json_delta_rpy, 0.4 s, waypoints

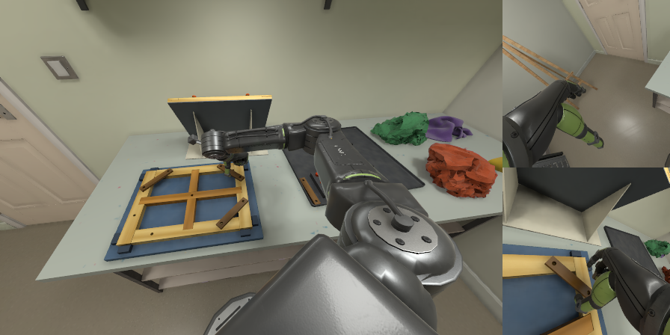R 499 -291 68, 0 -1 -100, 41 -91 1, 42, tips 15 8 119, 15 86 120, 6 43 74, -10 40 64, -21 39 58. L 299 450 421, 0 -1 -100, -82 -57 0, 96, tips 15 12 123, 21 -106 124, 4 -106 125, -13 -107 122, -28 -104 102. Base. Head -38 45. Camera 85 -49 548, 55 -44 -71, -62 -78 0

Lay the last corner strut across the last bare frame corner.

{"right": {"position": {"x": -31.4, "y": -21.6, "z": 9.0}, "rotation": {"roll": 0.4, "pitch": 0.2, "yaw": 17.7}, "grip": 0.45, "thumb": {"thumb_x": 0.0, "thumb_y": -0.6, "thumb_z": 0.7}, "index": {"index_x": -0.4, "index_y": 1.8, "index_z": 1.2}, "middle": {"middle_x": 0.0, "middle_y": 0.0, "middle_z": 0.1}, "ring": {"ring_x": 0.0, "ring_y": 0.0, "ring_z": 2.3}, "little": {"little_x": 0.2, "little_y": 0.1, "little_z": 0.9}}, "left": {"position": {"x": -0.5, "y": -0.8, "z": 0.4}, "rotation": {"roll": 0.0, "pitch": -0.1, "yaw": 0.0}}, "base": {"forward": -0.1, "left": -0.1, "turn_left": 0.0}}
